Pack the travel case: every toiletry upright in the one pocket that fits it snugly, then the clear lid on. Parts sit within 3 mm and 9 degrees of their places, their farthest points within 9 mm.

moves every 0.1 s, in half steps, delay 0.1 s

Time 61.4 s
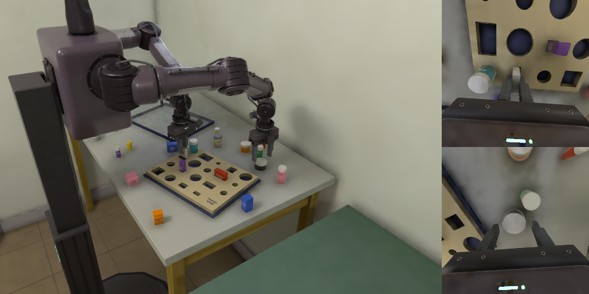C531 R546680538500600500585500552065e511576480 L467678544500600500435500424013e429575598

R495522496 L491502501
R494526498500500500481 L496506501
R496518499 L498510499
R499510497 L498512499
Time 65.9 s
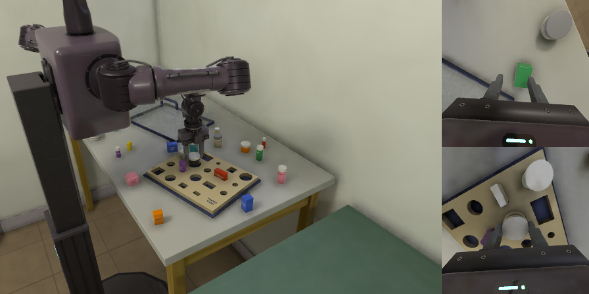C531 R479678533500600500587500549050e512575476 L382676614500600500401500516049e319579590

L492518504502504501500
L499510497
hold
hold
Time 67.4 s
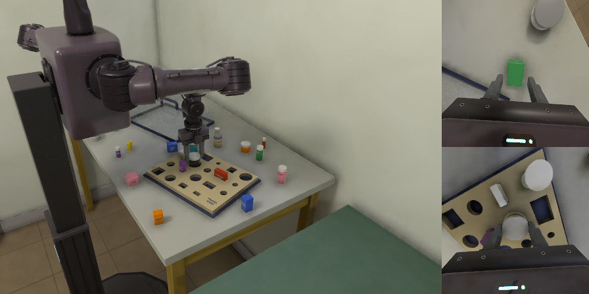C531 R479678533500600500587500549050e512575476 L379680617500600500402500521049e318578589

R503498492 L501514492
R502502494 L500520494
R501506496 L499522496500500500481
R499510496 L499516496
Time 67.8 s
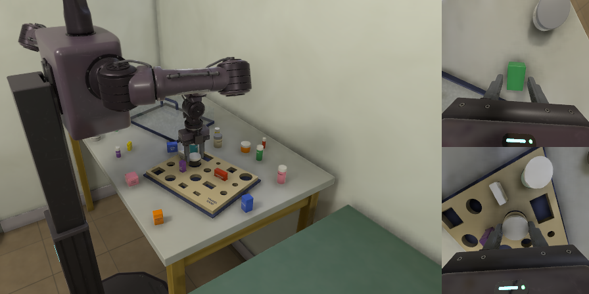C531 R480679532500600500587500549050e512575475 L379684616500600500402500521049e319578591

R499512497 L499508496
R499516497 L499504497
R499520496501500498500
R499520496
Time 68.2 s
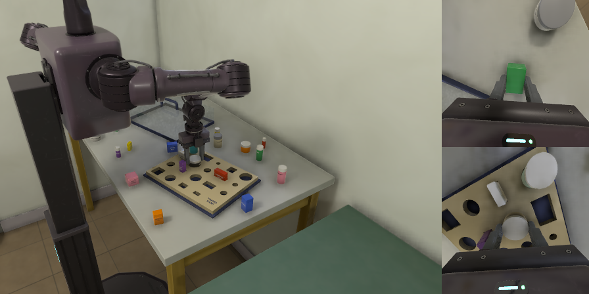C531 R480682532500600500587500549050e512577476 L379686616500600500402500521034e321577592

R499518497
R499512497
hold
hold
R499508497500500500510 L507492492500498500500
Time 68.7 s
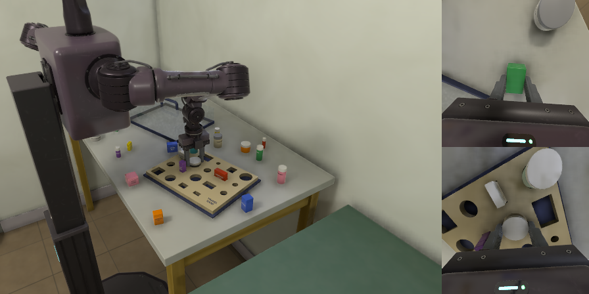C531 R480684532500600500587500549050e512579476 L379686616500600500402500521034e321577592

R499506497500500500506 L517482487500494500500
R499504496 L539474473500488500500
R499502496 L560472459500484500500
L576474450500480500500
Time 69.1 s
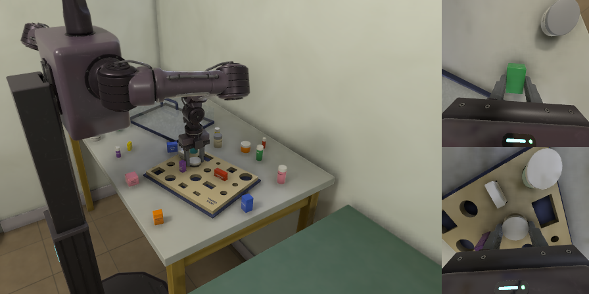C531 R480684532500600500587500549050e512579476 L384683613500600500401500516034e322577593

R499498497 L586474444500476500500
L587474443500476500500
R499494497 L587476443500476500500
R499486497 L587476441500474500500
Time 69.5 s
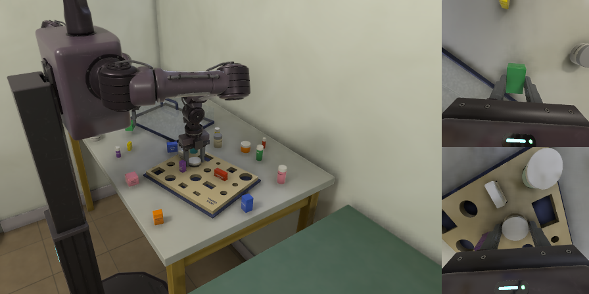C531 R480684532500600500587500549056e512579476 L402677602500600500400500500034e335577605

R499474496 L587474441500474500500
R502458494e501492496 L585476440500476500500e621486541
R506442487e502494494 L587476441500476500500e627480530
R523438468e510448463 L587474443500474500500e625482519
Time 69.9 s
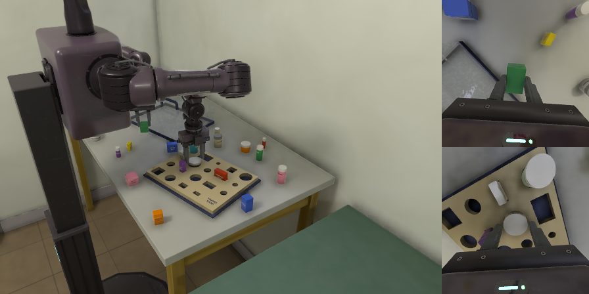C531 R480678532500600500587500549056e513577475 L421672589500600500402500481034e360574616

R539444448502500501488 L587474443500474500500
R549466434 L588476439498474499500
R556490426 L588476439498476499500e613486485
R561500425 L587476443501476498500e615468471
